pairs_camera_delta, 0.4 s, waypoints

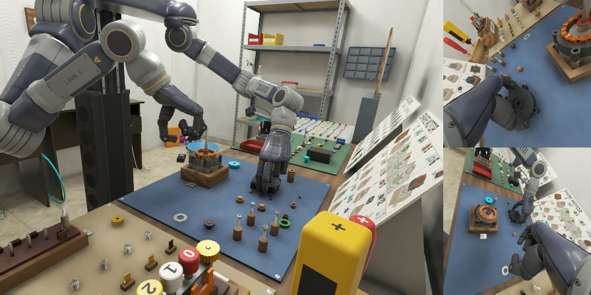R -89 -8 575, -7 95 31, 92 -6 38, 12, tips 17 27 106, 17 66 108, 6 43 74, -10 40 66, -21 39 59. L 126 93 716, -4 92 38, 39 -34 86, 71, tips 15 -4 124, 24 -89 125, 6 -90 125, -10 -41 60, -21 -40 54. Base. Camera 332, 6 -95 -32

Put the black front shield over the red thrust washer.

R: position x=+0 y=+0 z=+0 grip=+1 thumb thumb_x=+0 thumb_y=+0 thumb_z=+0 index index_x=+0 index_y=+0 index_z=+0 middle middle_x=+0 middle_y=+0 middle_z=+0 ring ring_x=+0 ring_y=+0 ring_z=+0 little little_x=+0 little_y=+1 little_z=+0 | L: position x=-6 y=-38 z=-10 rotation rx=-0.1 ry=+1.0 rz=+0.3 grip=-14 thumb thumb_x=+1 thumb_y=-24 thumb_z=-1 index index_x=-1 index_y=+12 index_z=+0 middle middle_x=+0 middle_y=+12 middle_z=-1 ring ring_x=-1 ring_y=-1 ring_z=-4 little little_x=+0 little_y=+0 little_z=-3 | base forward=+0 left=+0 turn_left=+0.0
